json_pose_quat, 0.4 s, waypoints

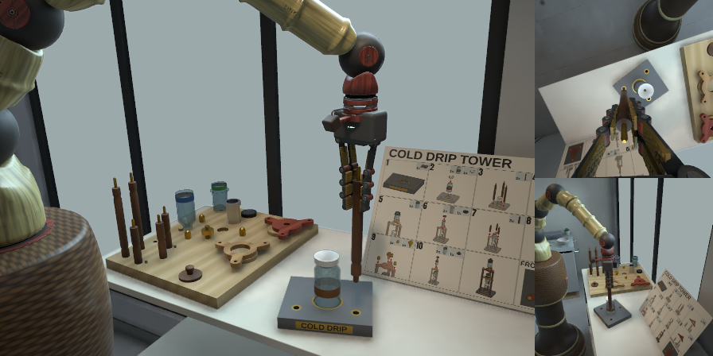R 583 -406 1089, -1 0 -100, 0 100 0, 20. Base. Camera -122 -916 1403, 64 71 -29, 73 -68 -4
{"arm": {"position": [0.583, -0.406, 1.089], "rotation": [0.004, -0.001, -1.000, -0.002], "gripper": 0.020}, "base": [0.000, 0.000, 0.000]}

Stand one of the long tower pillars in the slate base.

{"arm": {"position": [0.584, -0.406, 1.031], "rotation": [0.001, -0.001, -1.000, 0.000], "gripper": 0.010}}
